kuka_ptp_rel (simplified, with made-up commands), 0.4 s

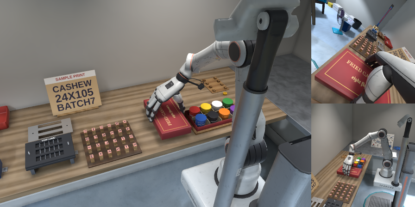R joints 2 12 117 25 71 -137, 496 119 63, 1 0 -100, 1 100 0, 136, tips 22 -17 173, 30 152 175, 6 150 178, -18 149 173, -40 145 147. Torso joints 443. Camera -435 537 914, 74 -29 -61, -35 -93 1

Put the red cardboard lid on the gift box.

PTP_REL {A1 6.90, A2 -11.87, A3 6.54, A4 2.71, A5 -5.06, A6 15.05}
GRIP(132.0)
SET_index({index_x 0.0, index_y -1.0, index_z 0.1})
SET_ring({ring_x -0.6, ring_y 1.3, ring_z 0.5})
